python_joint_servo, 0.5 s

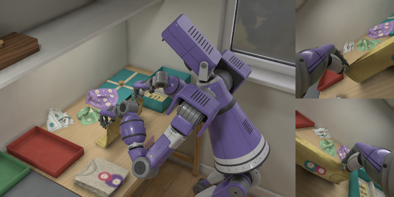R joints 55 20 -34 124 2 -93 39, 530 -88 162, 26 0 -97, 97 0 26, 0, tips 15 38 125, 21 52 126, 3 52 126, -12 47 122. L joints 48 33 -20 127 15 -85 34, 528 186 162, 26 0 -97, -97 0 -26, 0, tips 16 -39 125, 21 -52 126, 4 -51 125, -12 -47 122. Torso joints 424. Base. Camera -424 1304 1281, 44 -70 -55, -85 -53 0
right.servo_j([0.954, 0.345, -0.590, 2.160, 0.032, -1.627, 0.673])
right.gripper.move(0.000)
right.move_thumb(0.015, 0.038, 0.125)
right.move_index(0.021, 0.052, 0.126)
right.move_middle(0.003, 0.052, 0.126)
right.move_ring(-0.012, 0.047, 0.122)
left.servo_j([0.834, 0.577, -0.353, 2.212, 0.267, -1.488, 0.593])
left.gripper.move(0.000)
left.move_thumb(0.016, -0.039, 0.125)
left.move_index(0.021, -0.052, 0.126)
left.move_middle(0.004, -0.051, 0.125)
left.move_ring(-0.012, -0.047, 0.122)
torso.move(0.424)
base.move(0.000, 0.000, 0.000)

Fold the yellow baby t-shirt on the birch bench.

right.servo_j([0.920, 0.352, -0.590, 2.177, 0.033, -1.631, 0.681])
right.move_thumb(0.019, 0.075, 0.107)
right.move_index(0.019, 0.031, 0.116)
right.move_middle(0.005, 0.041, 0.120)
left.servo_j([0.793, 0.586, -0.349, 2.233, 0.264, -1.485, 0.602])
left.move_thumb(0.019, -0.072, 0.107)
left.move_index(0.019, -0.030, 0.116)
left.move_middle(0.005, -0.042, 0.120)
